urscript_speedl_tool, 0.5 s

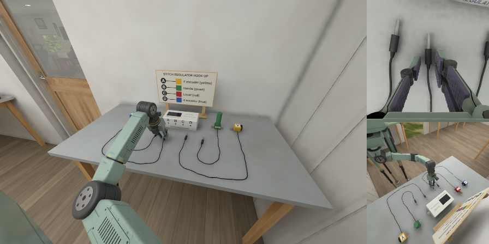R -123 487 579, 18 93 33, 98 -14 -13, 26. Base. Camera 518, 0 55 83, 100 0 0

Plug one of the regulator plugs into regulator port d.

speedl(in_tool([-0.005, 0.001, 0.014, 0.01, 0.01, 0.00]), a=5)
rq_move(254)
set_base([0.000, 0.000, 0.000])
